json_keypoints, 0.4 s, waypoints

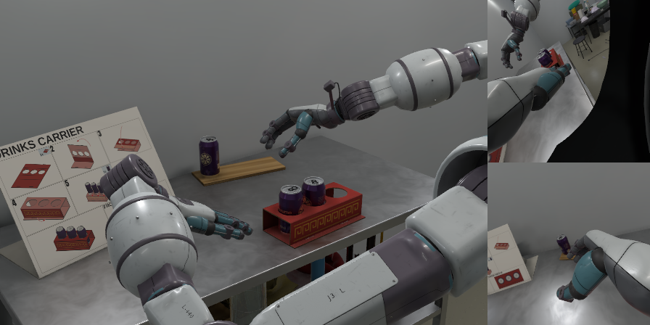R 855 122 952, 8 76 -64, 99 -11 -1, 78, tips 22 9 153, 30 107 155, 6 107 155. L 590 488 850, -1 -8 -100, -12 99 -8, 35, tips 73 -128 92, 37 -177 120, 6 -190 126. Base. Camera -443 970 1530, 80 -46 -37, -51 -86 -2
{"right": {"points": [845.0, 31.1, 1029.3, 806.3, 128.0, 952.3, 903.8, 116.7, 951.7], "thumb": [21.8, 8.8, 153.3], "index": [30.1, 107.3, 154.8], "middle": [6.0, 107.3, 154.6]}, "left": {"points": [591.2, 497.7, 969.8, 586.4, 515.0, 848.0, 592.8, 460.5, 852.5], "thumb": [72.5, -128.1, 91.5], "index": [37.2, -177.1, 119.8], "middle": [6.0, -190.0, 125.9]}, "base": [0.0, 0.0, 0.000]}

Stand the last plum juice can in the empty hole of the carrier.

{"right": {"points": [989.4, 68.0, 1027.0, 966.9, 169.8, 949.8, 1061.5, 143.2, 949.7], "thumb": [21.5, 8.0, 153.1], "index": [29.7, 107.3, 154.7], "middle": [6.0, 107.6, 154.7]}, "left": {"points": [590.7, 498.0, 971.6, 586.2, 515.4, 849.7, 592.7, 460.9, 854.2], "index": [37.9, -176.6, 119.3], "middle": [5.9, -189.1, 125.8]}, "base": [0.1, 0.2, 0.000]}
